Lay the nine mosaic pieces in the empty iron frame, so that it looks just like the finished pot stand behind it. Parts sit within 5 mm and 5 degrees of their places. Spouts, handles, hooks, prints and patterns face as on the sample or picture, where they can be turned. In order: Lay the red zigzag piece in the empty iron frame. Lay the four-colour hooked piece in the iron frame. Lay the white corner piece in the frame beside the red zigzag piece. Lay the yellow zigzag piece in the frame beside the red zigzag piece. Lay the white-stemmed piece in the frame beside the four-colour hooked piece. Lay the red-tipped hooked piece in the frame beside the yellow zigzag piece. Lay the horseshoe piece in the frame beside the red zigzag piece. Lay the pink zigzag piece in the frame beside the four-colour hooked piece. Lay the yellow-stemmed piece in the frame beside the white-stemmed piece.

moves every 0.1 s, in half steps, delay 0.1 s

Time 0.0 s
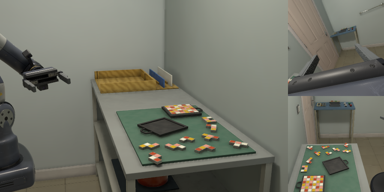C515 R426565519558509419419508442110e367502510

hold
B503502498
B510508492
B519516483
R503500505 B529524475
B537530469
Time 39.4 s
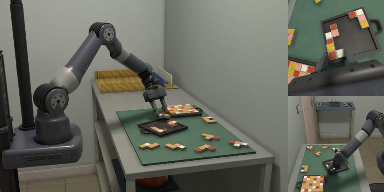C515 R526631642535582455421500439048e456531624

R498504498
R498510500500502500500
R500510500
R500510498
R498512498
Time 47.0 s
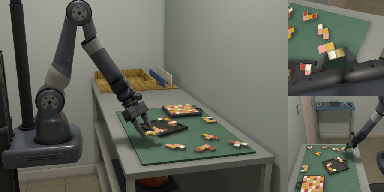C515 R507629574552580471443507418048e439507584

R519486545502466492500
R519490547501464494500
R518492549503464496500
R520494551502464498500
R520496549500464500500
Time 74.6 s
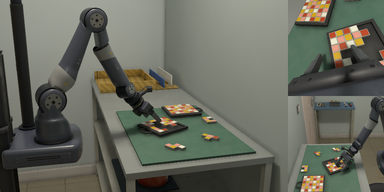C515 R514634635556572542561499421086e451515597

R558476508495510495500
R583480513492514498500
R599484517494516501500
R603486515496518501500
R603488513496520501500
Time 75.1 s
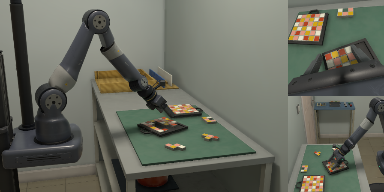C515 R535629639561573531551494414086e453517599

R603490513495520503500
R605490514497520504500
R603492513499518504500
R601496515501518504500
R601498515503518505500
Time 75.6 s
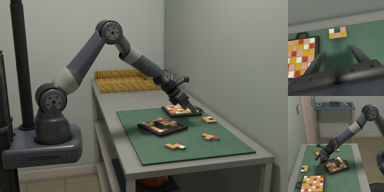C515 R563627643563576518535493407086e465528605

R591500513505514503500
R574502509505510503500
R554502505504508501500
R536506503504504501500
R520506502504502501500
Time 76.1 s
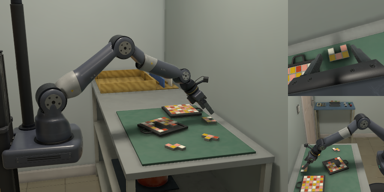C515 R585628646561578514524498403086e479546609

R508500500
hold
hold
hold
R500512500
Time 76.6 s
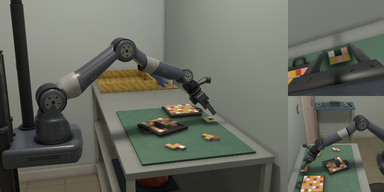C515 R586628646561578515524499403086e480547609

R500526500
R500534498
R500530498
R500524498
R498518498
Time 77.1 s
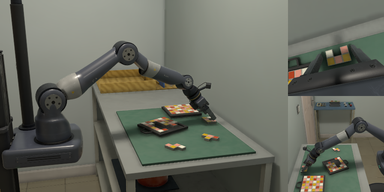C515 R587636647561578515524499403086e481551609

R498514498
R498508498
hold
hold
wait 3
R496496499
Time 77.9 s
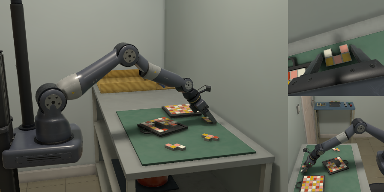C515 R587639646561578515524499403086e482552610

hold
hold
hold
R500498498500502500460
R500498498500502500460
R498498500500500500460
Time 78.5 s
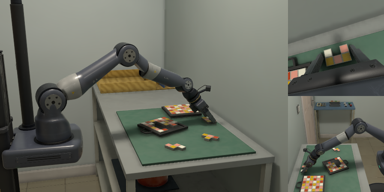C515 R587638647561578514523499403078e482552610

R496498499500500500460
R498498498500500500490
R498498498500500500490
R498492498500500500490
R498482498
R496468497499498496500
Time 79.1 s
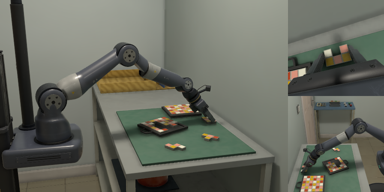C515 R586638647561578514523499403073e482552610

R491460494496494491500
R484458490491490484500
R477462485486484479500
R471470482484478478500
R469476481486474479500
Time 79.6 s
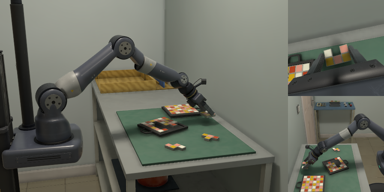C515 R583629645568572514530490405073e477543608

R469482483490472480500
R467486481492470482500
R467488481493468484500
R465490480493468482500
R466492479495468483500
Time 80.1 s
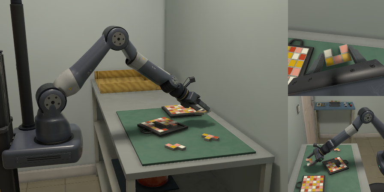C515 R574624640575559529553472420073e471532601

R468490479497468483500
R467494481500466488500
R465494480502464490500
R465496480504464493500
R467498481505464497500
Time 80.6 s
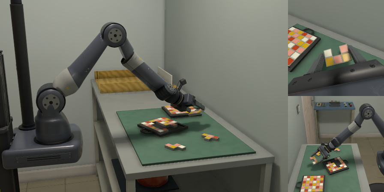C515 R565623635569550552572463441073e471529592

R469498483504462499500
R469498483502464500500
R471500484502464500500
R471500484500462502500
R471500484499462504500
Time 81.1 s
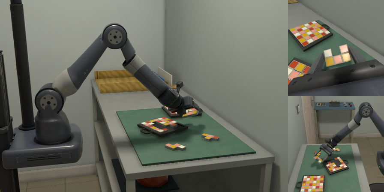C515 R557623631550549572586463465073e474531584

R473500484497464505500
R475502484495464505500
R475502484491466504500
R475502484489466506500
R476504487488466508500
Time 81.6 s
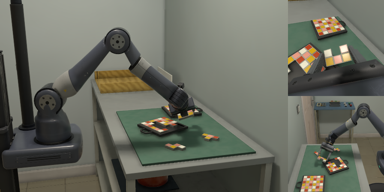C515 R549624626518555582595468501073e478535578

R478504489486466507500
R478504489484468507500
R478506489482470508500
R478506489480470510500
R478506489480470510500
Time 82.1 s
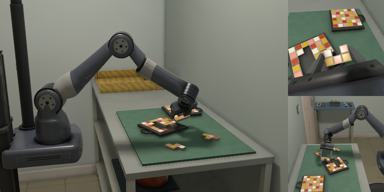C515 R544626623492566575592477531073e481539579

R478508489480472510500
R482510490478476508500
R485512493480480508500
R487512493486486507500
R491514496491490506500
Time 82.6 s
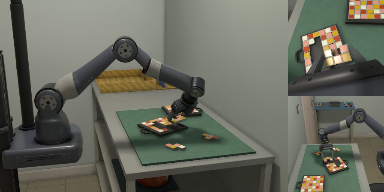C515 R539628621469577555583494555073e484544583

R495508497
R496504497498498502500
hold
hold
hold
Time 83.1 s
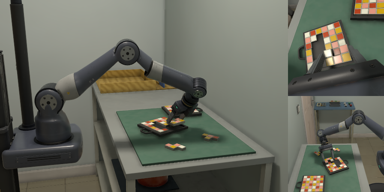C515 R538631620464579550580499559073e485546585

R498502502
R500506502
R500510502
R498510500
R498510500
R498512500
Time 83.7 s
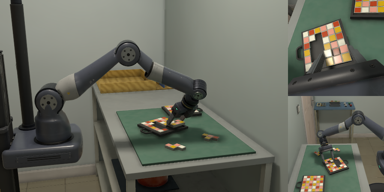C515 R538633621464578550580499560073e486547585

R498512500
R498510500
R498506498
hold
hold
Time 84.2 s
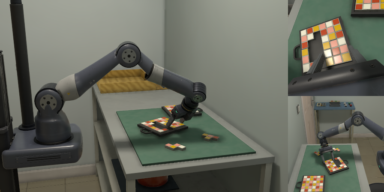C515 R538636620464578550580499560073e487549585

hold
R500498500500500500510
R500498500500500498508
R498496500
hold
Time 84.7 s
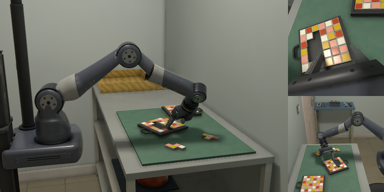C515 R538636621464579550580499560081e487549585

hold
R498496500
R498490500
R498480500
R497476493498504500500
R499476484498512500500
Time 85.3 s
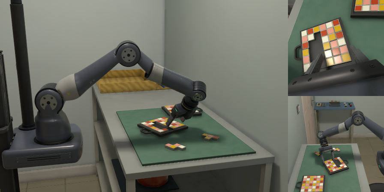C515 R538634621464579550580499560081e486547585

R500480471498522500500
R500484459498530500500
R500486453498536500500
R500488453498536500500
R500490453498536500500
